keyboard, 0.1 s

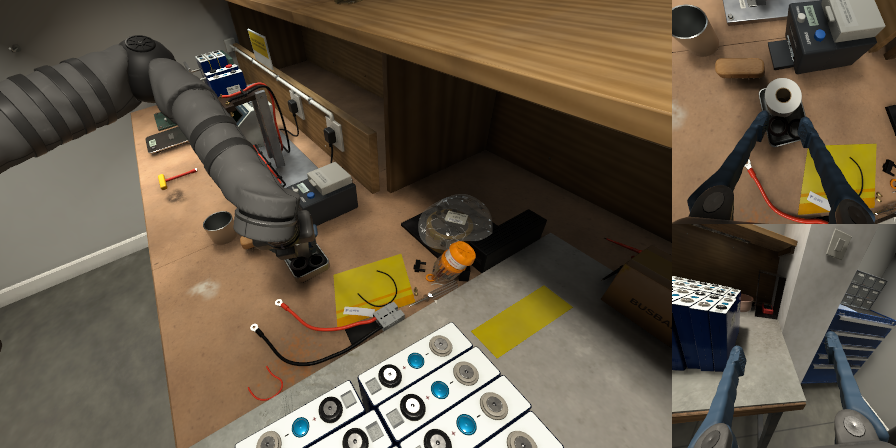R -28 350 -463, 96 14 25, 28 -39 -87, 124. L -148 489 482, -6 84 54, 99 0 12, 47. Camera 1359, -9 67 74, 99 13 0

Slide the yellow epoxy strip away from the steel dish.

L> d6 r11 s3
